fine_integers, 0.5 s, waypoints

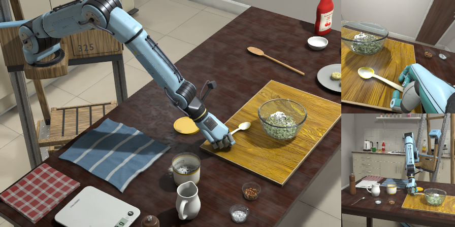R 668 552 774, -27 28 -92, 83 55 -7, 16, tips 17 25 106, 17 69 108, 7 43 74, -10 40 66, -21 39 59. Camera 2147 253 2070, -79 6 -61, 12 99 -5
66848,55162,77384,-13196,-24236,-1708,1612,1721,2501,10627,1696,6879,10798,652,4348,7402,-960,4034,6627,-2138,3941,5935

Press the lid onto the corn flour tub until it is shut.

66791,55206,82727,-13196,-24234,-1705,1632,1749,2537,10707,1686,6844,10794,653,4350,7414,-963,4051,6628,-2074,3911,5906
